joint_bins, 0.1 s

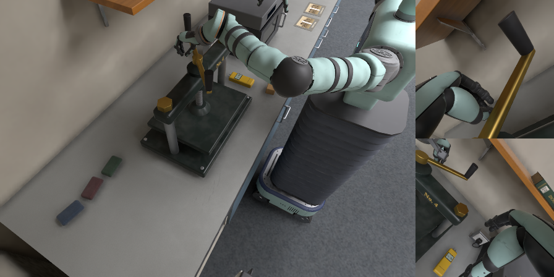R joints 138 33 -94 96 -105 89 -116, 398 80 459, 0 0 -100, 100 0 0, 81, tips 13 -10 103, 18 89 104, 3 90 105. L joints 92 77 -86 93 78 -57 80, 611 334 353, 27 -5 -96, -95 -20 -25, 3, tips 11 -33 104, 18 -49 106, 3 -48 105. Torso joints 379. Camera 173 946 894, 28 -49 -82, -87 -49 0

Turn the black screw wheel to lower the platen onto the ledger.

128 127 128 127 128 128 128 255 128 128 128 128 128 128 128 128 128 128 129 128 128 128 129 127 13 128 128 128 128 128 128 128 128 128 128
